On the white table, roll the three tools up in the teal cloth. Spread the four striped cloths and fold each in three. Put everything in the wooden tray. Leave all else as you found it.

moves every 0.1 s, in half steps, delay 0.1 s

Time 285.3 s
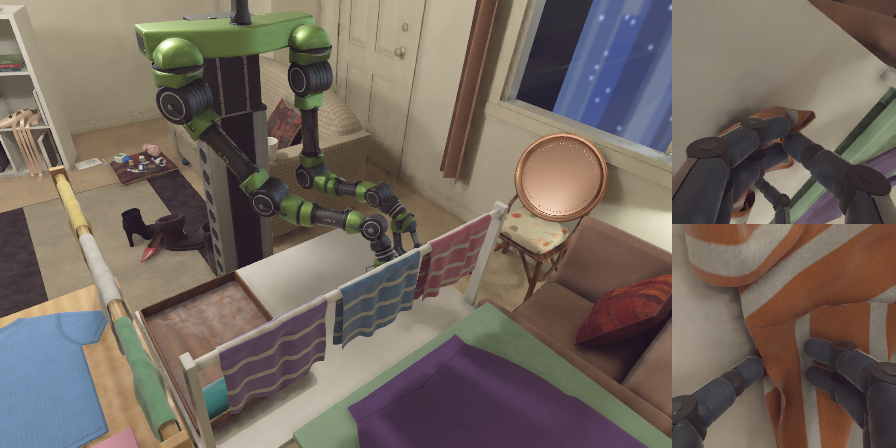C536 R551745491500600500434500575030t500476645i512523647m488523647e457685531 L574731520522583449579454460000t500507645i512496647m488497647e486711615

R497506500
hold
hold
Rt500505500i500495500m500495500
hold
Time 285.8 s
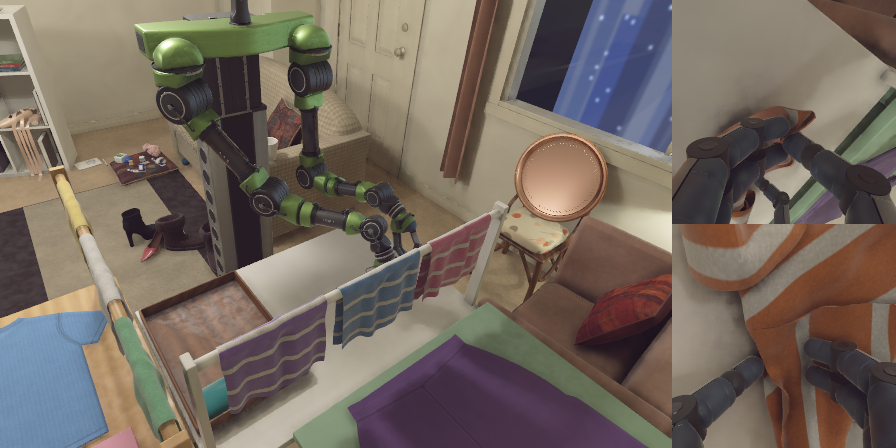C536 R551746490500600500434500575029t500477645i512522646m488522647e457685531 L574731520522583449579454460000t500507645i512496647m488497647e486711615

Rt500505500m500495500
Rt500505500i500496500m500495500
Rt500505500i500496500m500495500
Rt500505500i500496500m500495500
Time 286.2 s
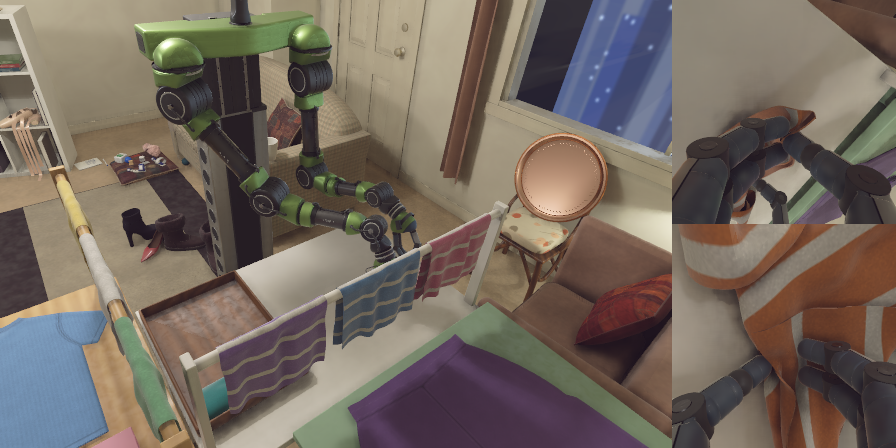C536 R551746490500600500434500575017t500483646i512518646m488516647e457685531 L574731520522583449579454460000t500507645i512496647m488497647e486711615

Rt500505500i500496501m500495500
Rt500505500i500496501m500495500
Rt500506500i500496500m500494500
Rt500506500i500494500m500494500
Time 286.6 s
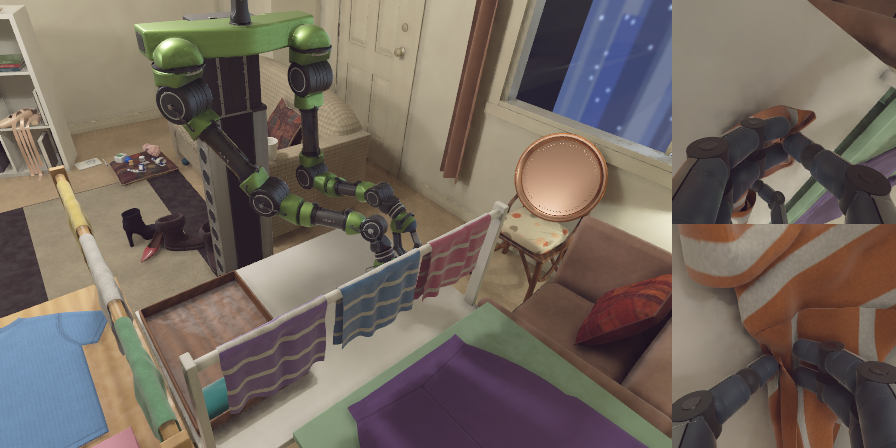C536 R551745490500600500434500575009t500487646i512514647m488513648e457685531 L574731520522583449579454460000t500507645i512496647m488497647e486711615

Rt500507499m500493499
Rt500507499i500495500m500492499
Rt500507499i500494500m500493499
Rt500503499i500498499m500493499
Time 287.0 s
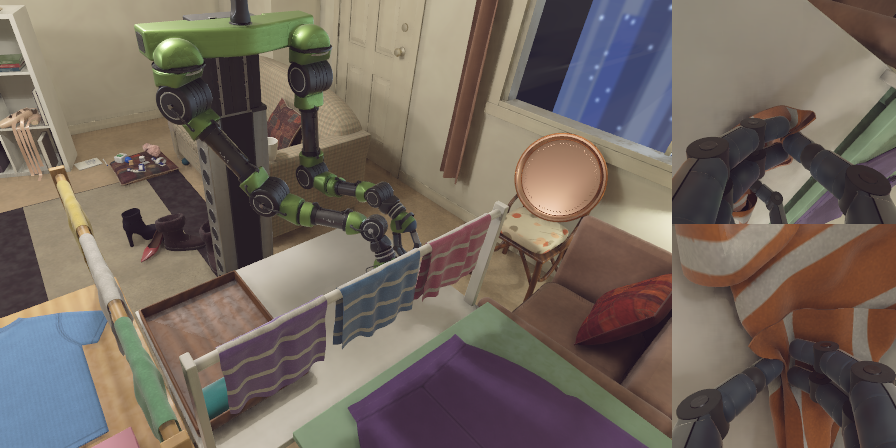C536 R551745490500600500434500575003t500491647i512512648m488508648e457685531 L574731520522583449579454460000t500507645i512496647m488497647e486711615

Rt500506497i500496498m500495498
Rt500515493i500489496m500489495
Rt500522488i500483493m500483491
Rt500526486i500480492m500480490
hold
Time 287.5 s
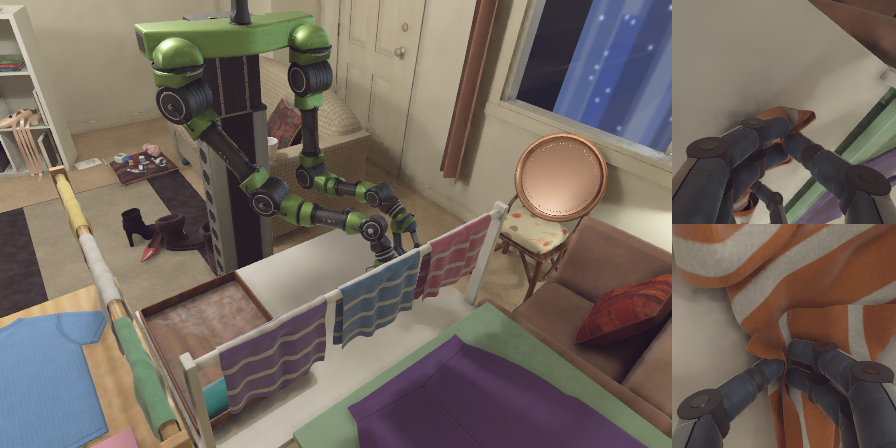C536 R551745490500600500434500575000t500491646i512511647m488507647e457685531 L574731520522583449579454460000t500507645i512496647m488497647e486711615

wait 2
R496500501499500498500
R496492501499502498500
R493482501498502497500
R493472501495504497500
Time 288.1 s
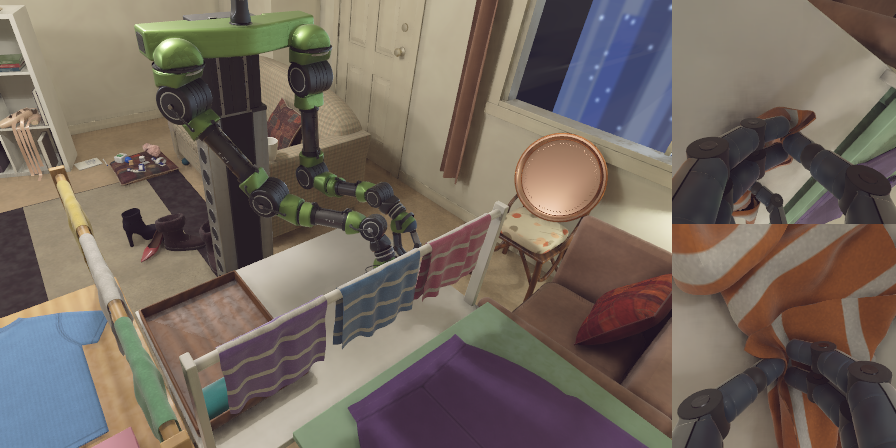C536 R551744490501600499434501575000t500492646i512510647m488506647e456686531 L574731520522583449579454460000t500507645i512496647m488497647e486711615

R492462499493504495500
R492460499493504495500
R492466499495504497500
R492474499495502497500
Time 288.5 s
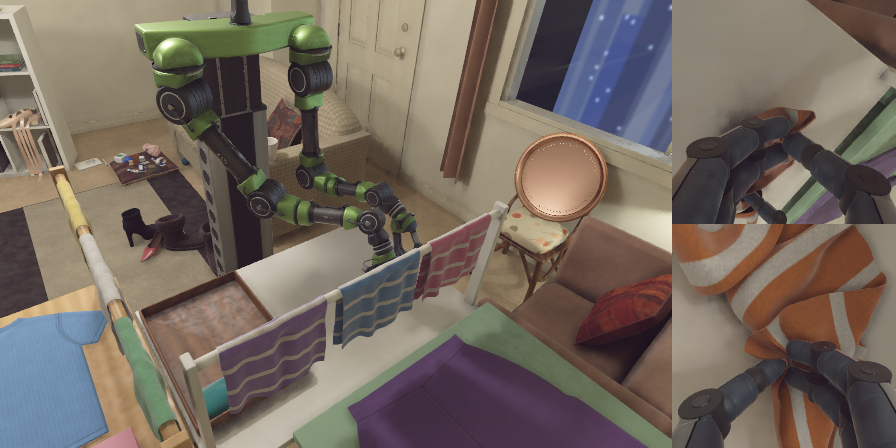C536 R550738490503600496436505577000t500493646i512510647m488506647e454688532 L574731520522583449579454460000t500507645i512496647m488497647e486711615

R494482499
hold
hold
hold
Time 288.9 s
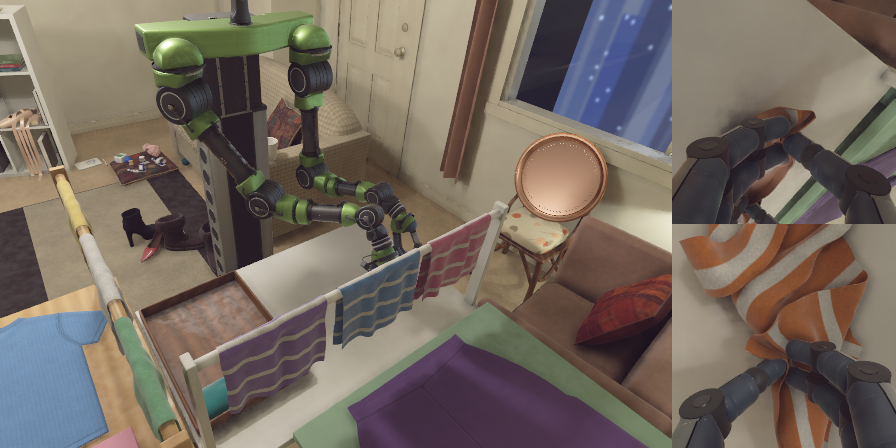C536 R549736490504600494436507577000t500493646i512510647m488506647e453689533 L574731520522583449579454460000t500507645i512496647m488497647e486711615

hold
R494492499499502498500 L496492498
R490480497496502495500 L493482495503500500500
R483462495492502493500 L490466490504500499500
R477450493491502492500 L488456484506502498500
R475440491488504492500 L485448481506502498500
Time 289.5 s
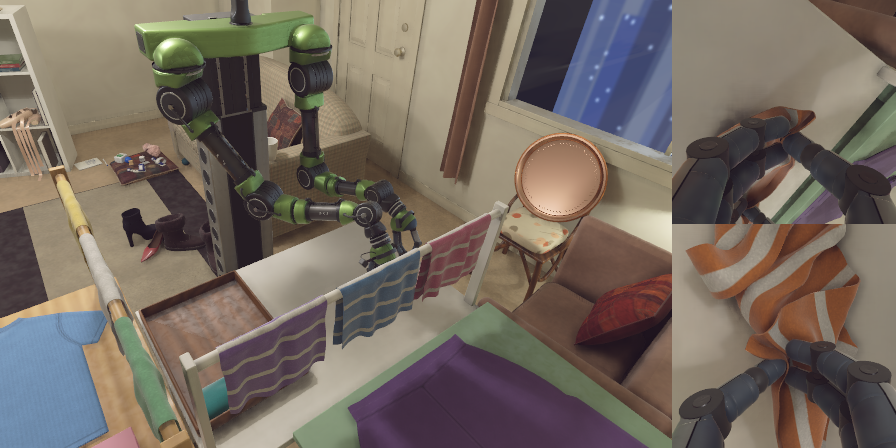C536 R547731489507599491437511577000t500493646i512510647m488506647e451691534 L573727519522584450579454459000t500507645i512496647m488497647e487711614

R474438490487504490500 L485446481506502498500
R474436490487504490500 L485444481506502498500
R473438491488504489500 L485444481508502497500
R473438491488504489500 L485444481509502498500
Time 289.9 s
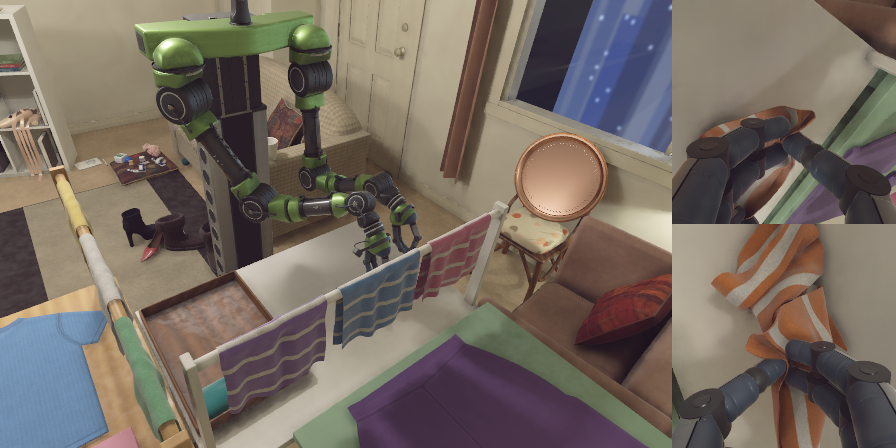C536 R544721487513598484440520577000t500493646i512510647m488506647e447694535 L571718516523585453578455456000t500507645i512496647m488497647e490710610

R473438491487504490500 L485444481509502498500
R473438491487504490500 L485444481
R474436490488504492500 L485444481506502498500
R474436490488504492500 L485446481508502497500
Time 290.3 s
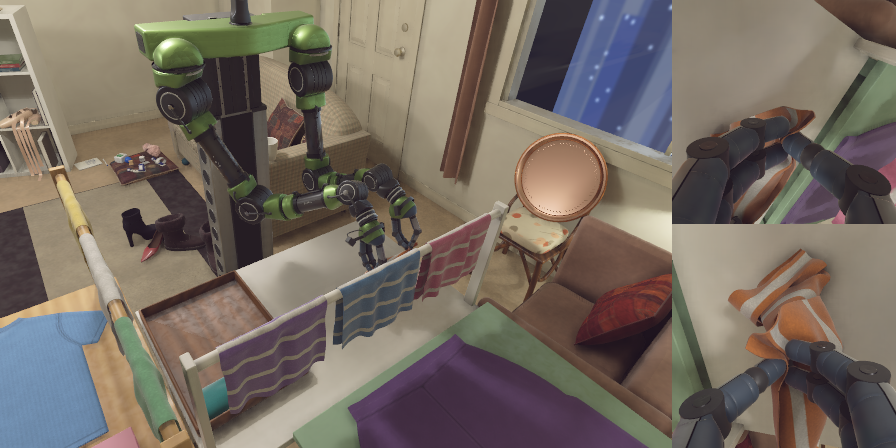C536 R540711486518596478443529577000t500493646i512509647m488506647e443696536 L569709513523587456577456454000t500507645i512496647m488497647e494710605

R474438490488504492500 L485446481508502497500
R477448493488502492500 L488454484
R481458495491502492500 L490462487504500499500
R488474497
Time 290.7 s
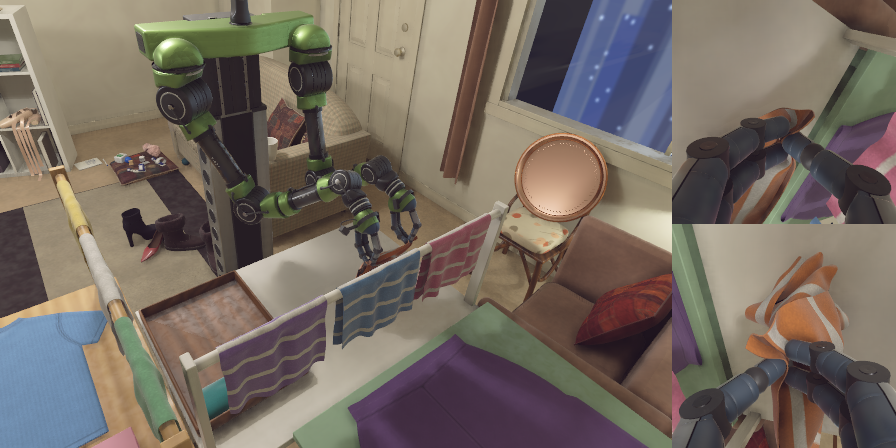C536 R537702484522593472446536576000t500493646i512509647m488506647e442698537 L567701510524588459576457452000t500507645i512496647m488497647e497708600

L495488497
hold
hold
L498500501
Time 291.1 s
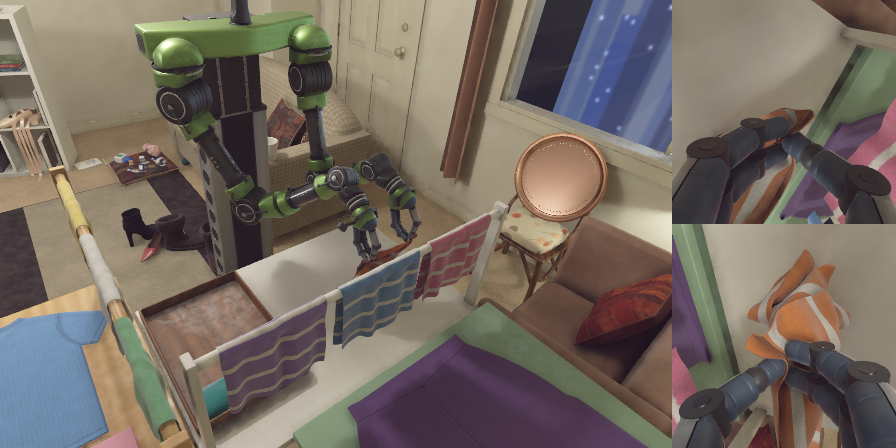C536 R536700484523593471446537576000t500493646i512509647m488506647e441698537 L567700509524588460576457452000t500507645i512496647m488497647e497708598

hold
hold
R493486498498500497500 L493486498498500497500
R488468494493502495500 L489468493498500494500
